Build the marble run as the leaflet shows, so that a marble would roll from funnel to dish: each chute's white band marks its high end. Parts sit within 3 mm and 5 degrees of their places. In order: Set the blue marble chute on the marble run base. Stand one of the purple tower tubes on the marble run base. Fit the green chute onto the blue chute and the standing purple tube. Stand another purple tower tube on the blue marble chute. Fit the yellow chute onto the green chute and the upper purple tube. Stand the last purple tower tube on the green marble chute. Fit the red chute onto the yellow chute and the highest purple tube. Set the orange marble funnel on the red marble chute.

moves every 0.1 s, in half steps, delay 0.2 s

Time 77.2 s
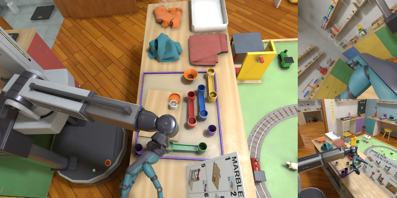C560 R470655256510512401401509491093t515490622i521603619m504605623r487605619l472601598e470652317

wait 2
Ri501500500r500493502l500498501
Ri502500500m501500500r500464501l501481507
Ri502500500m502500500r501442485l504457503
Rm502500500r503439464l509440482
Rr504461462l509451468
Rr503483472l507474470
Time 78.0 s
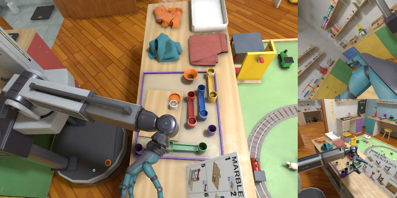C560 R470655256510512401401509491093t515490622i523603619m505605623r487559615l474571605e470652317

Rl503492483
Rl501499495
Rr500500497l501499498 B501503500
Rl501500499 B502509500
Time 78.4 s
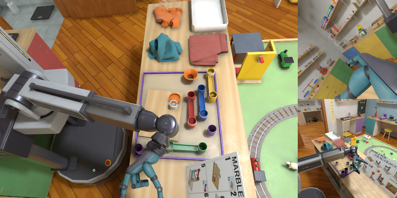C560 R470655256510512401401509491093t515490622i523603619m506605623r491531580l481533572e470652317

B504519500
B506528500
B509537500
B511545500
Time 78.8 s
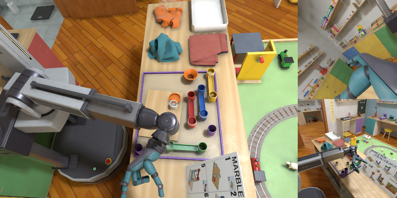C560 R471655259510513401401509491093t515490622i523603619m506605623r491531579l482532571e471652321

R503500502 B512553499
B513559499
B515563500
B516566500
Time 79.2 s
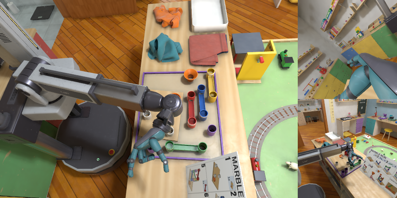C560 R476655278510512401401509491093t515490622i523603619m506605623r491531579l482532571e476652339

B516568500
B515569500
B515568499
B515565499
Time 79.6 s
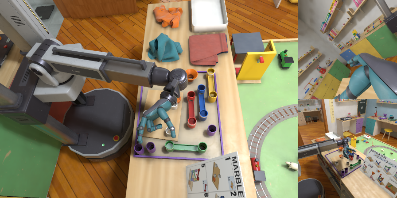C560 R483655305510512401401509491093t515490622i523603619m506605623r491531579l482532571e483652367

B515561500
B513556500
B511550500
B510543500
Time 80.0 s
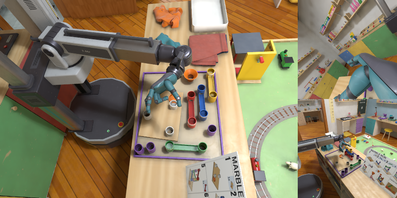C560 R490654333510512401401509491093t515490622i523603619m506605623r491531579l482532571e490652394

B508534499
B506525499
B504516500
hold
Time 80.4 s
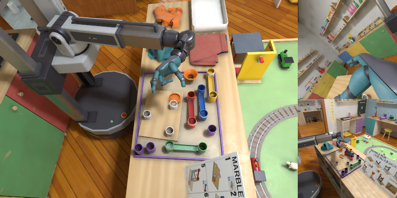C560 R495654351510512401401509491093t515490622i523603619m506605623r491531579l482532571e495652412

hold
hold
hold
hold
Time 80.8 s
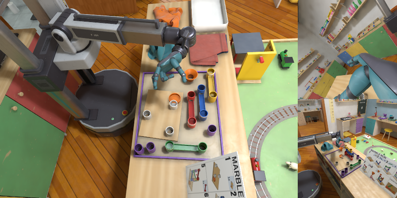C560 R496655355510512401401509491093t515490622i523603619m506605623r491531579l482532571e496652416

R503498500
R508490496494496498500
R517476491485490493500
R530460485476484488500
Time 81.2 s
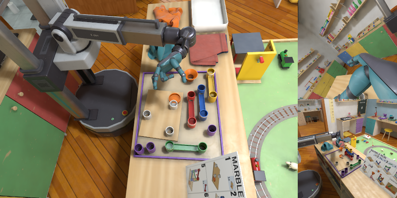C560 R496654355510512401401509491093t515490622i523603619m506605623r491531579l482532571e496652416

R542444482468476485500
R555426485461468482500
R567410492454458481500
R582400504451450478500
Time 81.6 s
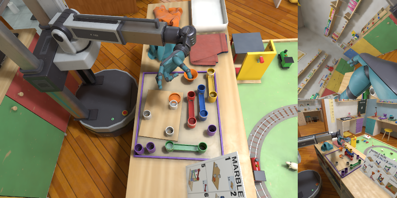C560 R502646352521495402403514479093t515490622i523603619m506605623r491531579l482532571e496650416

R592392520449440480500
R602390538450432483500
R610396557453424488500
R615410574460418496500
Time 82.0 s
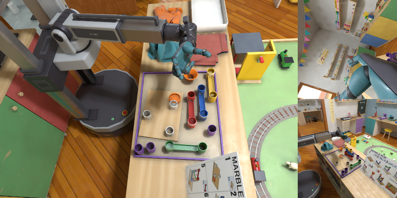C560 R519624353548460422419514443093t515490622i523603619m506605623r491531579l482532571e496646416

R617432588468414505500
R615460600476414517500
R608488602485418529500
R596518597495426542500
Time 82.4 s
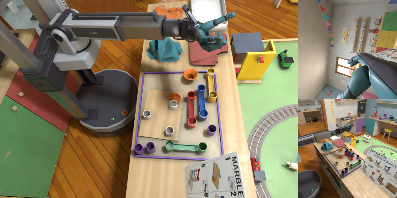C560 R544604369576441473464495407093t515490622i523603619m506605623r491532579l482532571e496641417

R582548583504438552500
R563572566514452560500
R542586544517468565500
R521592522520484567500
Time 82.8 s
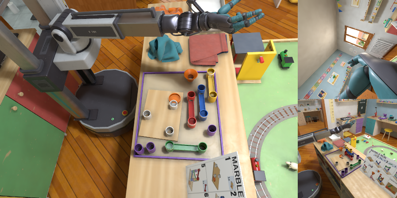C560 R566607391590463521518490402093t515490622i523603619m506605623r491532579l482532571e494637417

R501596496522500566500
R481588479523512562500
R466578465520524555500
R457566458518532548500
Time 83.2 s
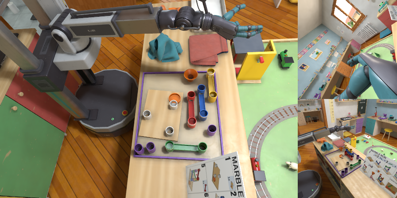C560 R571630396595506530528520406093t515490622i523603619m506605623r491532579l482532571e492630417

R451552456514534540500
R450538457509534533500
R454526461507532526500
R461518469505528519500
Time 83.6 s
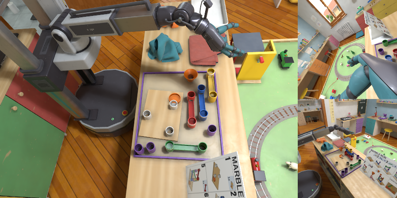C560 R562643388594531513502536407093t515490622i523603619m506605623r491532579l482532571e491627417

R470510476503522512500
R483506486501514508500
hold
hold
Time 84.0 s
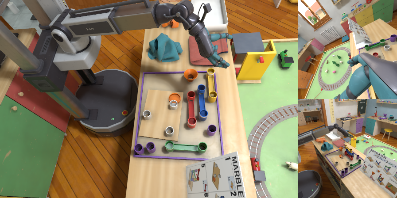C560 R553648380590544496477539411093t515490622i523603619m506605623r491532579l482532571e491625418

hold
hold
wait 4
R500510500t500503500i500498501m500497500
R497522500499504504500t500506500i500495502m500494500
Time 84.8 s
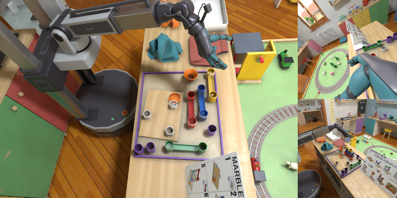C560 R552648380589545494475538411093t515490622i523603619m506605623r491532579l482532571e491625418

R489534504498512512500t500509500i500492503m500491500
R481538508495520519500t500511500i500490503m500489500
R475534508493526522500t500511500i500489502m500489500
R474528510494528523500t500511500i500489501m500489500
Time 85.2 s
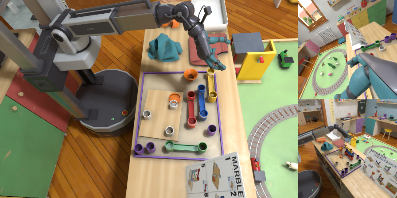C560 R551652380587549491470537412088t515496622i523599621m506599623r491532579l482532571e492627419

R475526508496528525500t500510500i500492501m500489500
R475528508497528526500t500508500i500493500m500495500
R474530507500528526500t500506500i500495500m500495500
R474530507500528526500t500499500r500500499l501500499
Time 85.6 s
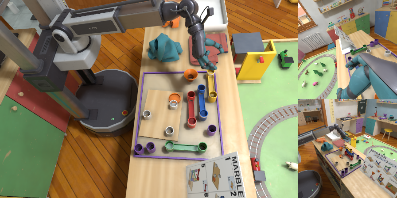C560 R544660381572563471446525420059t515510622i523585623m506584623r491532579l482532571e499631428

R477534507502528527500t501515498i500489500m500488498r500499496l501499497
R477542507503528525500t500497500i500499500m500499500r500500499l501500500
R477552507504528524500t500499500m500501500l500500501
R475562506506526525500t499495501
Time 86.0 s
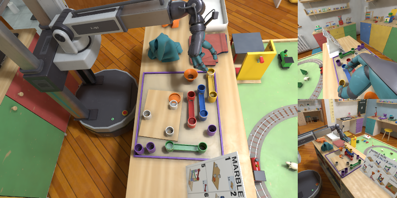C560 R538666383555573460430515431049t515515622i523579623m506579623r491531578l482532570e505633430

R478580505507524523500
R482592503508522519500
R488590503506516512500
R494578501504508508500t500500499
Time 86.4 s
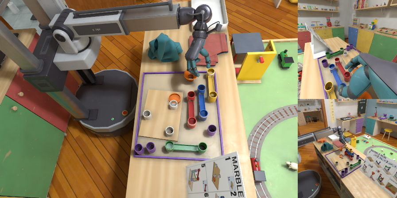C560 R532680384534582454416504445050t515515622i523580623m506580623r491532578l482532570e513643431

R497556500
R500534500
R500516500
hold
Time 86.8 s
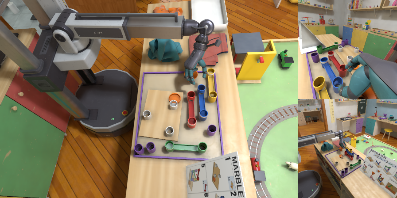C560 R530696384525585454412500452049t515515622i523580623m506580623r491532578l482532570e516657430

R500500500
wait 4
R505504494500502500500
R510512488
R513520480
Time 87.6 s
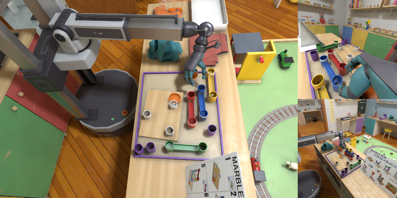C560 R530698384525585454412500452050t515515622i523580623m506580623r491532578l482532570e516658430

R515528478
R512534482498500499500
R509536489
R504530495
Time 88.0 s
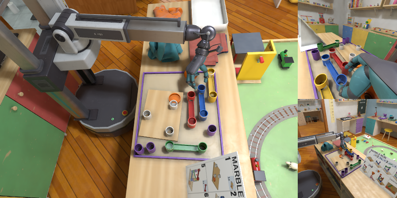C560 R533702381525585454412500453050t515515622i523580623m506580623r491532578l482532570e519662426

R501524498
R501514498
hold
hold
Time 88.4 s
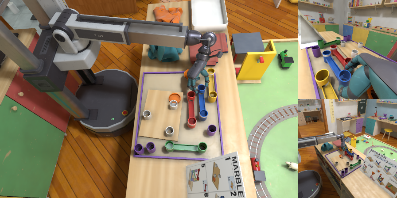C560 R534709379525585453412500453050t515515622i523580623m506580623r491532578l482532570e520668425

Ri500498500m500499500
Rt500504500i500494500m500495500
Rt500507500i500491500m500492500
Rt500510500i500489500m500490500
Rt500508500i500489500m500489500
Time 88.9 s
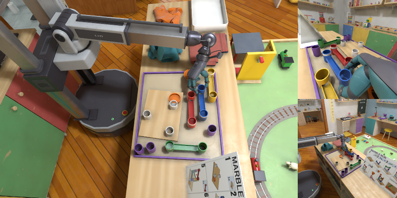C560 R534709379525585453412500453045t515517622i523576623m506577623r491532578l482532570e520668425

Rt500503500i500497500m500490500
Rt500501499m500500499l501500500
R500500500t501509497i499497499m500499498r500499496l501500497
Rt501512497i499495499l502499496
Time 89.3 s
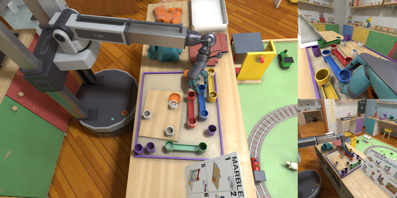C560 R534709379525585453412500453033t515520622i524569623m506568624r491532578l482532570e520668425

Rt501514497i499491498m500493498r500499496
Ri499490498m500492498r500499496l502500496
Rm500492498r500499496l502500496
Rt502514497r500499496
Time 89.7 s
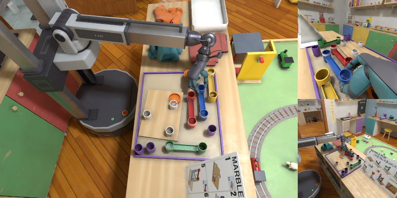C560 R534709379525585453412500453031t515522621i524569623m506569622r492531574l483531566e520668425

Rr500499496l501499496
R501490498
R501478498r500499496l500500497
R500462500r500499496l500500498
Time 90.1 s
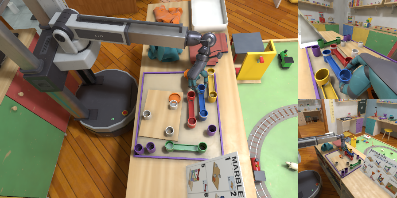C560 R534709379525585453412500453031t515522622i524568623m506568622r492529570l484530561e520668425

R500452500
R500456500r500500496l500501498
R500470500
R500486500
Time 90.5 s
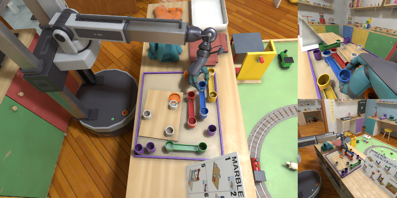C560 R534700379525585453412500453031t515522622i524568623m506568622r492528566l483530558e520660425

hold
R501500498499502502500
hold
R500500500500500500500
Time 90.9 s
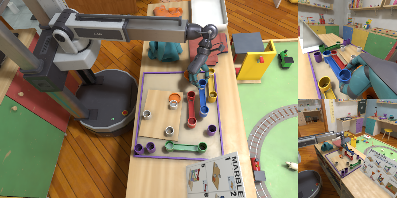C560 R534698379525585453412500453031t515522622i524568623m506568622r492529565l483531556e520658425

R500500500
hold
hold
R498488499
R494474498
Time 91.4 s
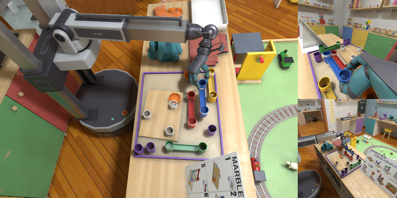C560 R534698379525585453412500453031t515522622i524568623m506568622r492529565l483531556e520658425

R476460488500502500500
R455454477498504499500t500515496m500494499r500500498
R430464462496508499500
R413480456496510499500
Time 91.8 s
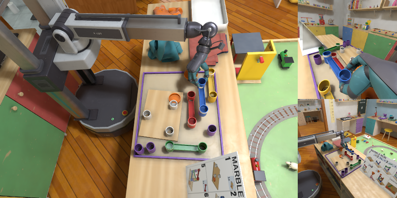C560 R531693378525585453411500454031t515522622i524568623m506568622r492529565l483531556e518654424

R403500451496510499500
R405512452496508499500t502517496i499490499m500493498
R415524455496508499500t502519495i499489498m500492497
R431532465497508500500m500491497
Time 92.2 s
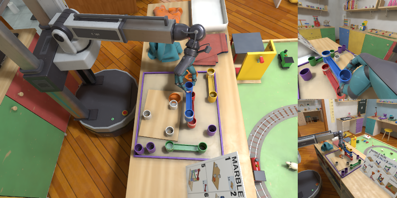C560 R514688369523583450409500459031t514522622i524568623m506568623r492529564l483531556e503651417

R456530478t503519495
R479524488499504502500
R494514495t503517496i498491498m500493498
Rt502514496i498492498m500495498
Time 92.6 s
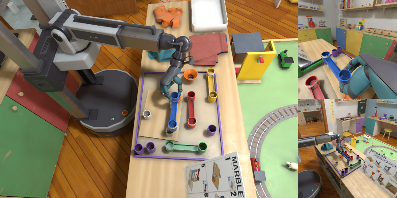C560 R499694362521582447407500463031t514522622i524568623m506568623r492529564l483531556e491656412

R500500500
hold
Rt501514497
hold
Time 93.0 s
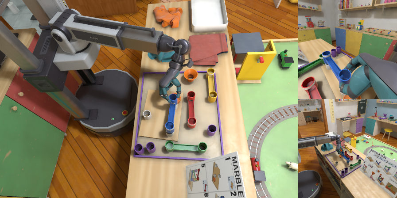C560 R498696361520582446407500464031t515522622i524568623m506568623r492529564l483531556e490658411

hold
hold
R503504500497502500500
R502508501497504500500
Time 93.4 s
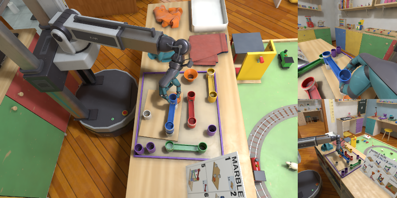C560 R498696361520582446407499464031t515522622i524568623m506568623r492529564l483531556e490658411

R502510501
R502510501
R503510500
R501510498
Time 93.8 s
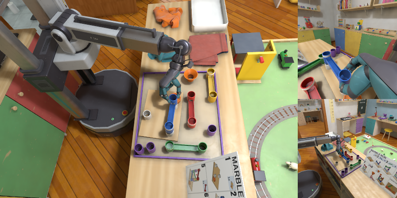C560 R498697361519581445406499466031t515522622i524568623m506568623r492529564l483531556e491660411

R500508500
R500506500
hold
hold
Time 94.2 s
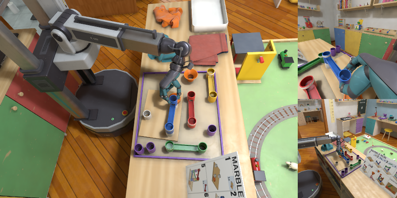C560 R498699361519581445406499466031t515522622i524568623m506568623r492529564l483531556e491661411

hold
Rt501507498i499496499m500497499r500500499
Rt501500500i500499500m499500500r500500501
Rt500499500i500501500m500501500r499500500
Rr500500499
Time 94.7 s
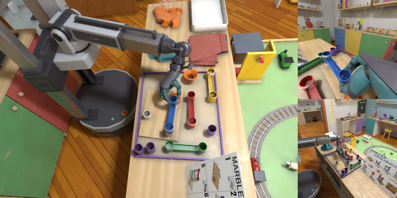C560 R498700361519581445406499466032t515521622i524569623m506568623r492529564l483531556e491662411

Rt500499500i500501500m501501500r500500499
Ri500501500m500502500
Rt500495500i500505500m500506500r500500501
Rt500493500i500510500m500510500r499501505l499501504
Rt500495500l500500506
Rt500499500r499503507l500500510
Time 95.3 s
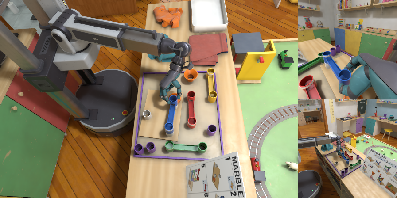C560 R498700361519581445406499466041t515517622i524573623m506573623r492528565l483531557e491662411

Rr500501507l500500506
Rr500501507l500500506
Rl500500504
Rl500501505
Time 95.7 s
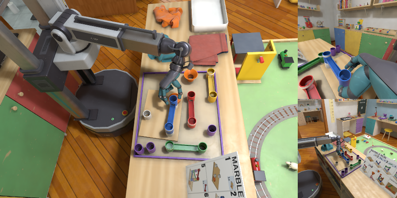C560 R498700361519581445406499466050t515514622i524580623m507580623r491531573l482531565e491662411

Rl500501502
R500494500l500501502
R500482500
R500470497
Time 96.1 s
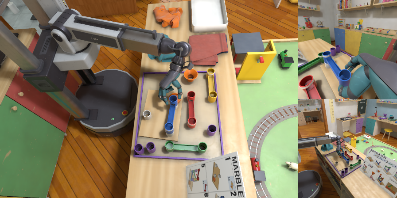C560 R498699361519581445406499466050t515515622i524580623m507580623r491531578l482532569e491662411

R495460493500498500500
R481458479497496500500
R458466456494492498500
R442478435493488497500
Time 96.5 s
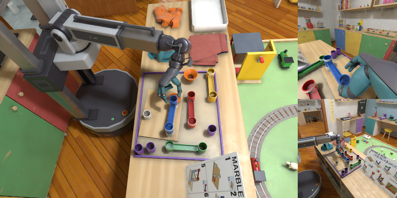C560 R497692360520581445406499465050t515515622i524580623m507580623r491531578l482532570e490657411

R430488424493486497500
R426496420491486495500
R423502418489486494500
R423508418491484495500
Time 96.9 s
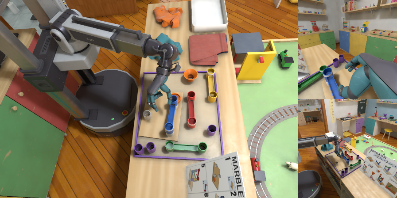C560 R484688346526578444410499457050t515515622i524580623m507580623r491531578l482532570e476653403

R424512416491484495500
R425518417489486494500
R426524420489486494500
R431530427491486495500
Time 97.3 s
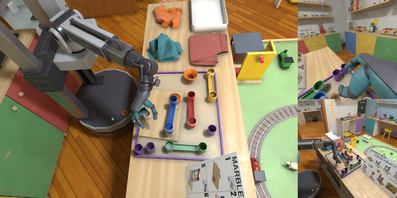C560 R468690328536573442415500447050t515515622i524580623m507580623r491531578l482532570e456656392

R442538435494488495500
R458540453495492496500
R477534474
R492522491
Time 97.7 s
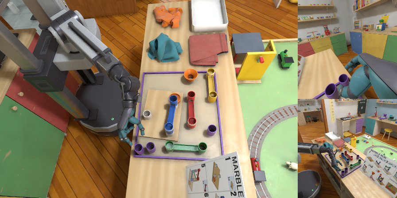C560 R455697313544569443421500439050t515515622i524580623m507580623r491531578l482532570e439663382

R498512499
R502504501500500500500
hold
hold
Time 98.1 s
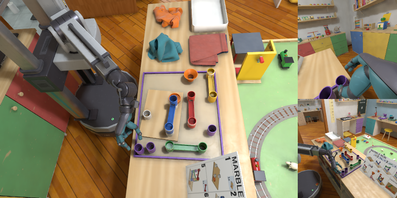C560 R452701311545568442421500438050t515515622i524580623m507580623r491531578l482532570e435668379

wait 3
R508506493
R513516487
R517528483
R515534484
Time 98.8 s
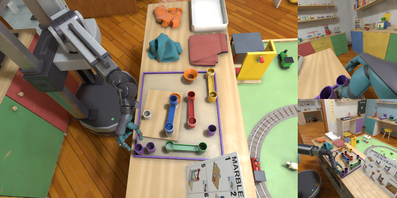C560 R453701310545568442421500438050t515515622i524580623m507580623r491531578l482532570e436668379

R510534490
R504528498
R502516501
hold
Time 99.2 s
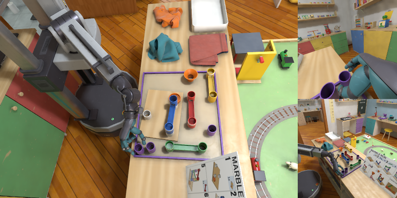C560 R456708308545568442421500438050t515515622i524580623m507580623r491531578l482532570e438674375

hold
Rt500501500i500498500m500498500
Rt500505500i500495500m500495500
Rt500508500i500492500m500492500
Rt500510500i500490500m500490500
Rt500508500i500489500m500489500
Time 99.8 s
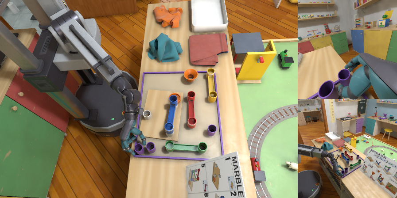C560 R456710308545568442421500438047t515516622i524578623m507578623r491531578l482532570e438675375

Rt500503500i500494500m500493500
Rt500503499i499498499m500499499
Rt501511497i499497499m499498498r500499497l501500498
Rt501518494i499494498m499495497r500499496l502499496
